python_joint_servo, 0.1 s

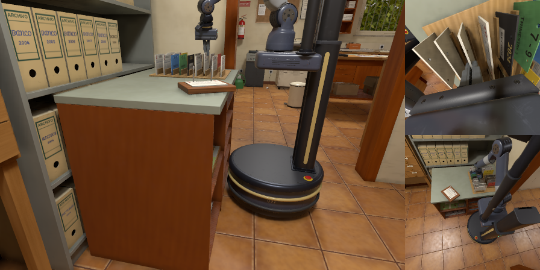R joints -24 38 99 -15 47 -60, 434 121 904, 1 -21 -98, 100 9 0, 3. Torso joints 533. Base. Camera 74 1410 968, 26 -89 -38, -96 -29 1
arm.servo_j([-0.424, 0.670, 1.736, -0.270, 0.826, -1.046])
arm.gripper.move(0.003)
torso.move(0.533)
base.move(0.000, 0.000, 0.000)

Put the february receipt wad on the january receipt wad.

arm.servo_j([-0.423, 0.574, 1.711, -0.229, 0.946, -1.089])
arm.gripper.move(0.000)
